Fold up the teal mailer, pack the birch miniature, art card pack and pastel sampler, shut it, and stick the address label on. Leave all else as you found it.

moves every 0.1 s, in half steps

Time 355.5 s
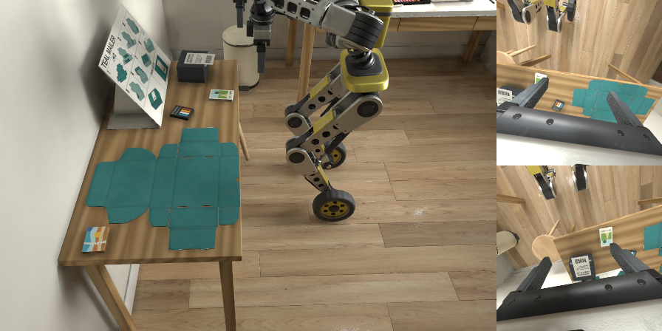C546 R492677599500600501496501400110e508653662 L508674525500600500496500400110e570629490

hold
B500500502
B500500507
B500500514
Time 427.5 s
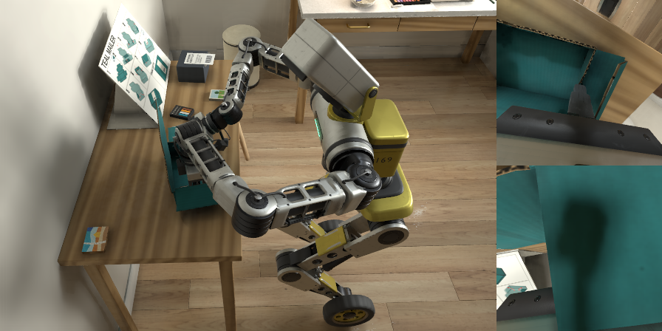C546 R437732491415548480524501403002e500694572 L461730443500600500524500403000e501677384

L499482499
L499450499
R506524497 L500426500504500502500
L503426497510500502500
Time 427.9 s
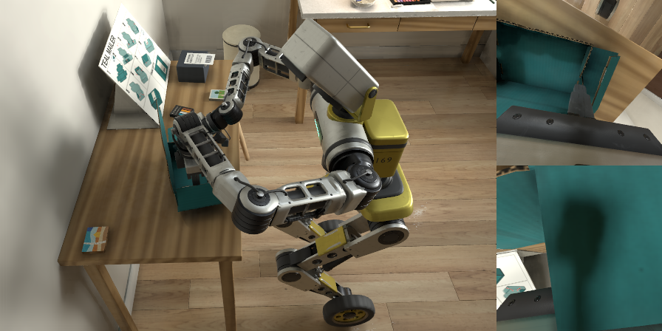C546 R437732491415548479525501403002e501694572 L461723443500600500524500403000e502674384

L505444479517500504500
L507468461525500507500
L511490447531502507500e552520414
L512506445532502506500
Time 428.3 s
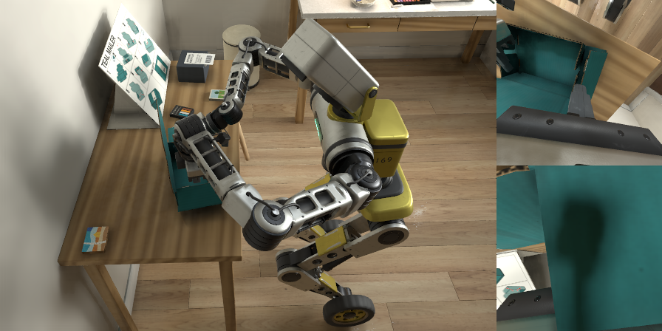C546 R437732491415548479525501403002e501694572 L463712435496598519523519405000e510674371

L509526456532500506500
L505544470531500507500
L504556483531502507500
L502554493528502507500
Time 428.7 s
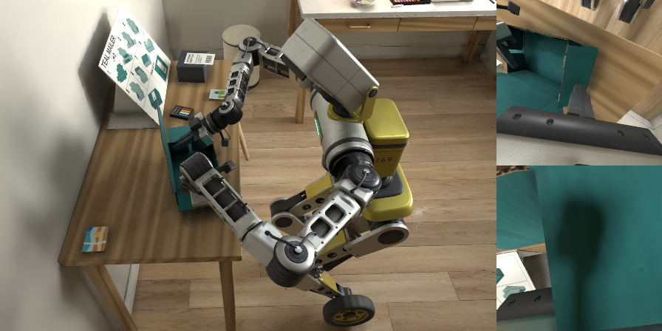C546 R437732491415548479525501403002e501694572 L465721428491590542521543412000e521685357

L495530513518500505500
L492504529507500502520
L493496528
L494500517499500499526
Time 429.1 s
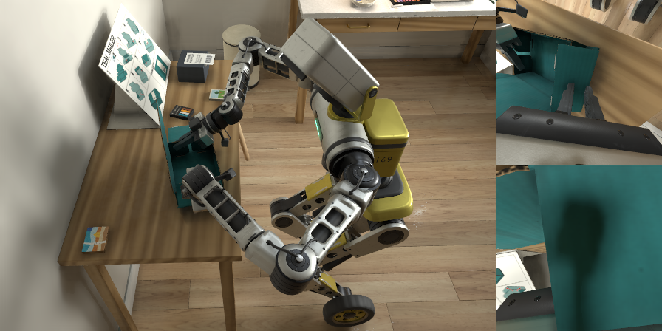C546 R437732491415548479525501403002e501694572 L464724432489586549520550416020e521688357

L495506513
L495510513500500500517
L495514513
L495514513
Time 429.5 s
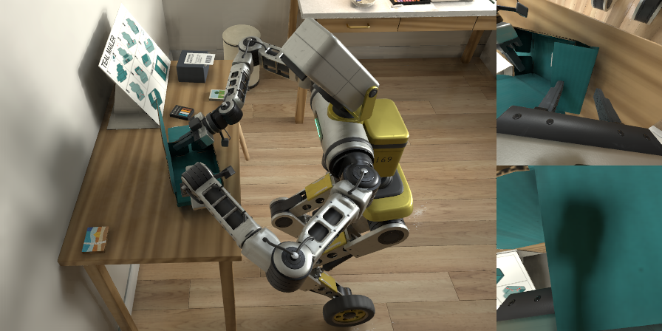C546 R437732491415548479525501403002e501694572 L463725435489587549520550416057e519689358

L497508508
hold
hold
L501504516500498500500
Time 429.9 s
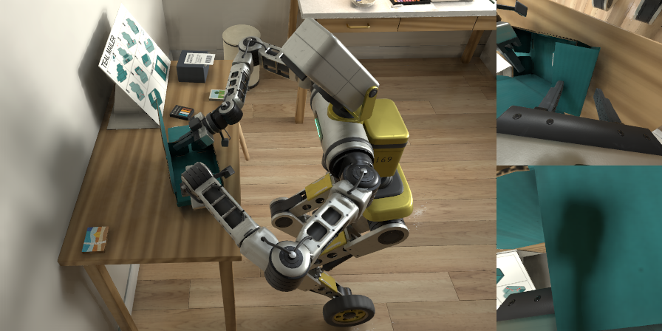C546 R437732491415548479525501403002e501694572 L463726436489587549520550416057e519689359

L500508530500496500492e487492512
L494508535494494505500
L487506531488492511500
L485510525480490513500
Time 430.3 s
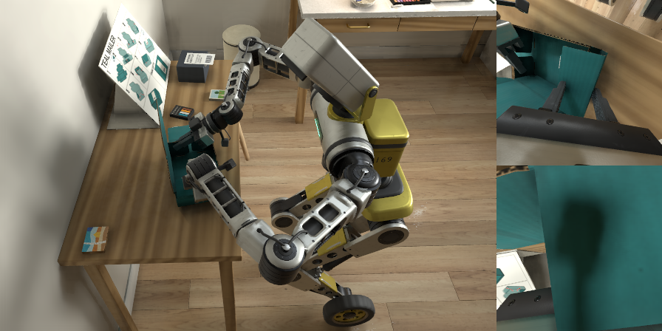C546 R437732491415548479525501403002e501694572 L462727442483588544522547414050e515687362

L485516522471490513500
L487522518466490513500
L488524514466492513500
L488522505467494514500
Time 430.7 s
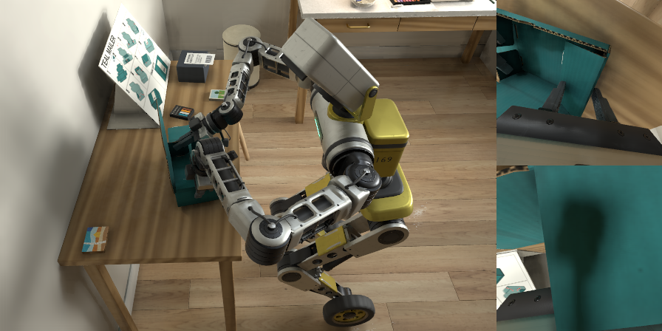C546 R437732491415548479525501403002e500694572 L459731446472594520524527407050e508682371

L492524500468496516496
L492524494468496519500
L493520493469496520495e484480533
L493514490474498524500
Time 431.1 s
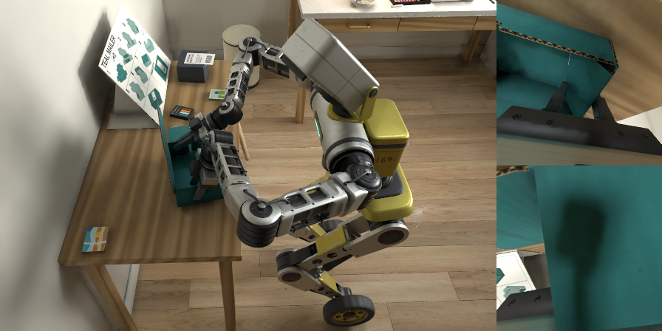C546 R437732491415548479524501403002e500694572 L458735445459591496525507403043e503677380

L495510488479500527494
L495508488485498531500
L495506491489498529491
L497504494495500518500
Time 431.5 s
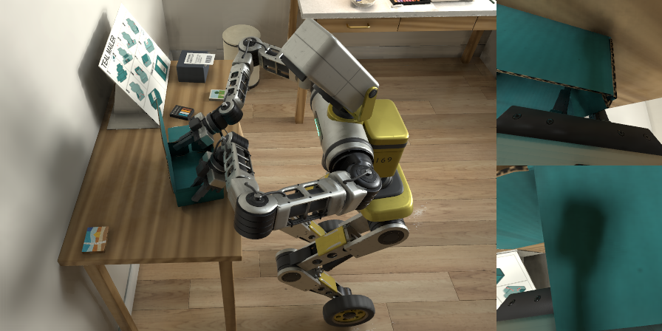C546 R437732491415548479524501403002e500694572 L457737443440579484525500403029e502676383

L500504494498500507493
L499504493
L500504494499500499492
L500504494
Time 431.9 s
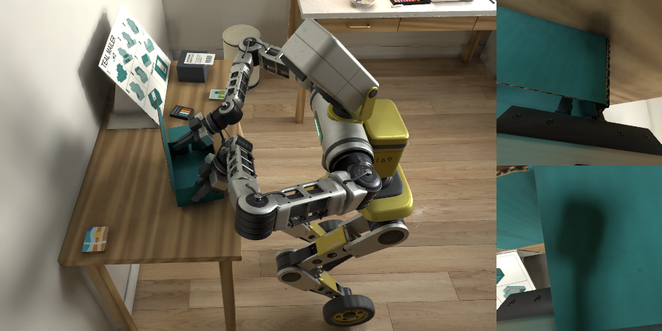C546 R437732491415548479525501403002e500694572 L457737442438576484525500403019e502677382

L500504494
L500504494501500499492
hold
L499502496499498499500
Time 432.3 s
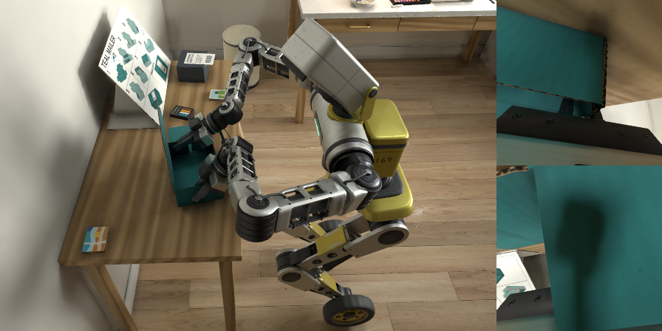C546 R437732491415548479525501403002e500694572 L458737441437577485524501403016e503677381

L497502497499498499492
L497502497499500499492
L499502499499500499493
L497502500500500500493
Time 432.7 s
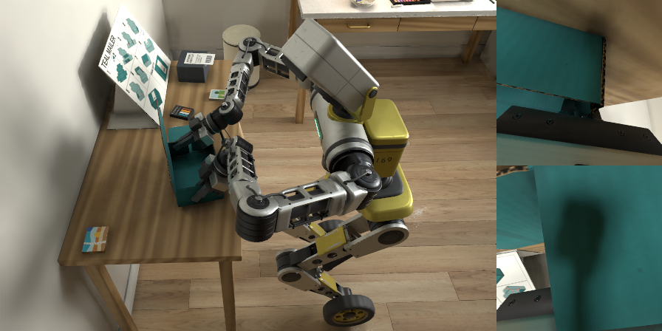C546 R437732491415548479525501403002e501694572 L458737441438577484525500403013e503677381

L497502500500500500493
hold
hold
hold
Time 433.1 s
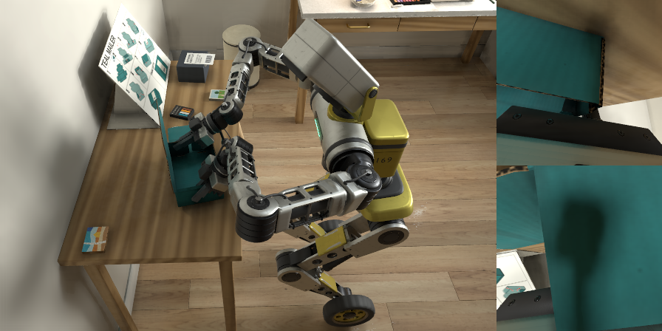C546 R437732491415548479525501403002e501694572 L458737441438577484525500403011e503677381

hold
hold
hold
hold
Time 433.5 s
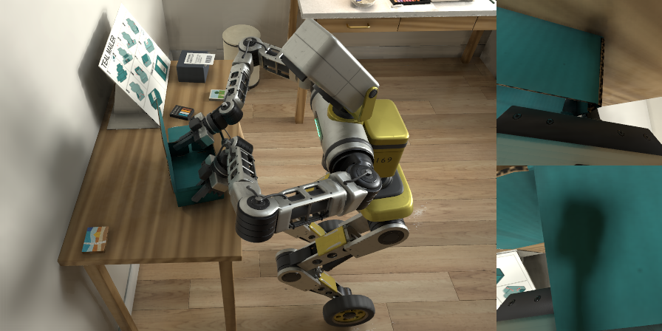C546 R437732491415548479525501403002e501694572 L458737441438577484525500403010e503677381

hold
hold
hold
hold
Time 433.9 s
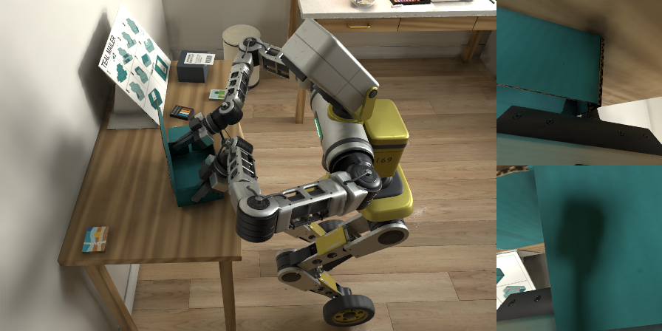C546 R437732491415548479525501403002e501694572 L458737441438577484525500403009e503677381

hold
hold
hold
L497502503500500500495
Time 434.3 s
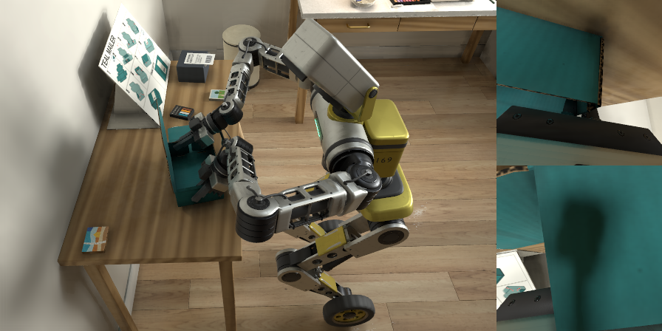C546 R437732491415548479525501403002e501694572 L458737440438577484525500403009e503677381

hold
hold
L497508503
L497512503
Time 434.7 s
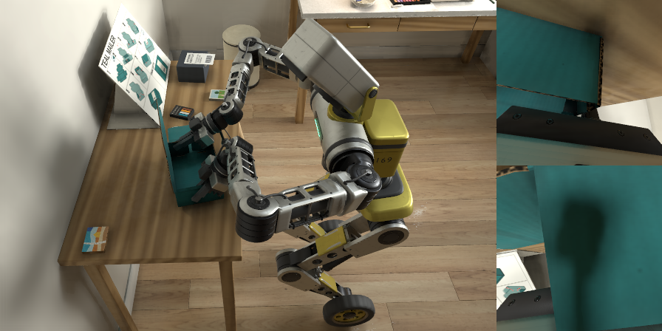C546 R437732491415548479525501403002e500694572 L458737440438577484524499403008e503677381

L499518501
L499522501
L499526501
L499530501e496508504
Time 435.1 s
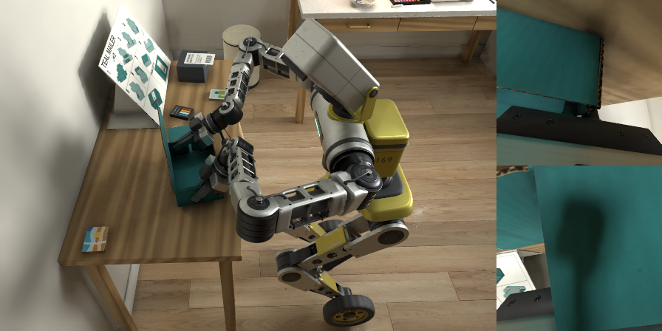C546 R437732491415548479525501403002e500694572 L458737440437576484525500403009e502677381

Le495506507
hold
hold
L499528501502498496508
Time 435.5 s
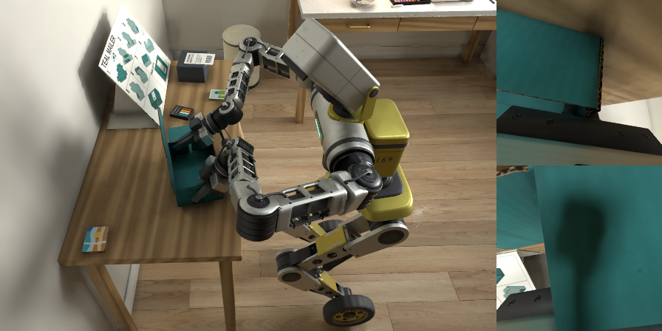C546 R437732491415548479525501403002e500694572 L458737440437576484525500403008e502677381

hold
L497526503
L497528503
hold
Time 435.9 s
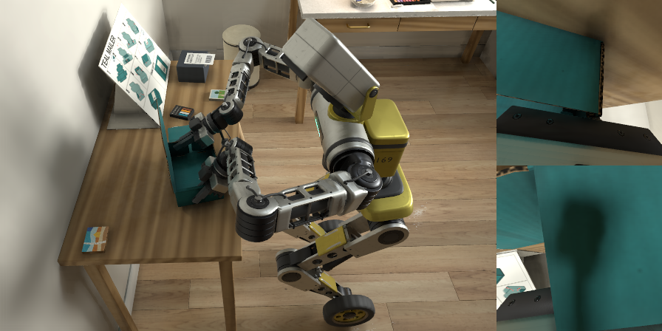C546 R437732491415548479525501403002e500694572 L458739440439578484526500403010e502677381

L496524501
hold
hold
R504510499498502504522
R507496502500502503500
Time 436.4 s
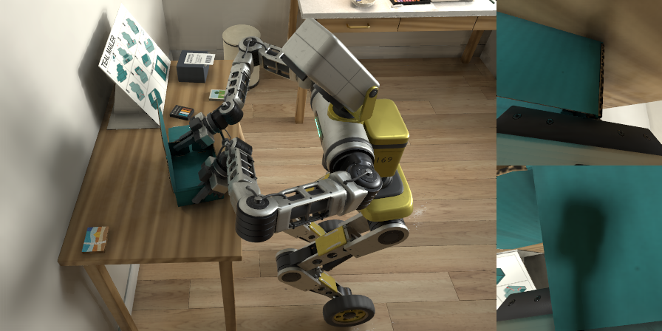C546 R438732490415548479524501403023e500694572 L458739441439578485525500403010e502678381

R514470503502502496500
R521444511502504487500
R529440520504506475500 L499514499
R530454535506506468500 L499506499
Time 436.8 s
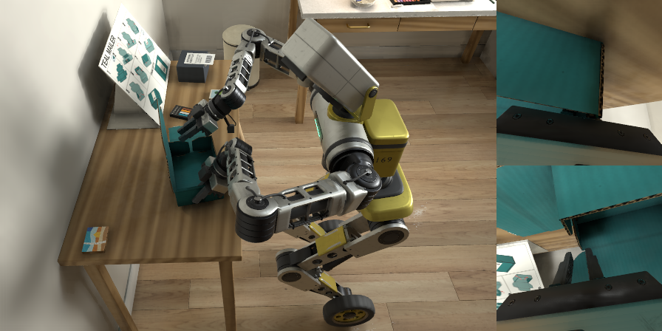C546 R443721494422560483521500402024e502687573 L458739441439578485525500403010e502677381

R528478551504506463500e529458525 L499504499
R524498565506506462500 L499504499498500504500
R524508570506506462500
R523512572506506462500
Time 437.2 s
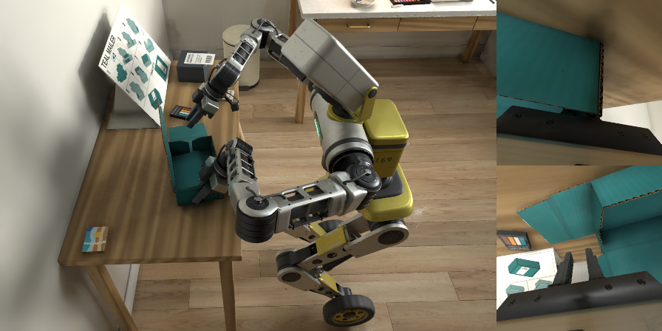C546 R449720508441580489517499401024e509681580 L458739441439578485525500403009e503677381

R521512570506506462500 L496506498499504501500
R523514569506506462476 L493506498499508501500
R521520567506506462500 L492506497498514504500
R516530564506506462500 L490504495498516504500
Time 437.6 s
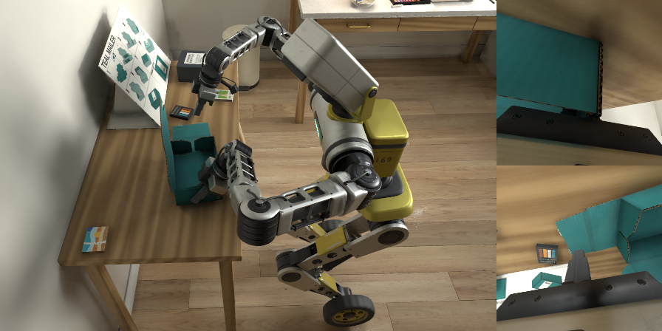C546 R453723521463593493513498401000e514682585 L457739441438578488519500402009e504678379

R508550550506508462500 L490506495500516503500
R503564538507508463500 L490506498500516503500
R499568531507506463500e473512479 L493506498500514503500
R497562527506504468500e475506479 L493506498500510503500
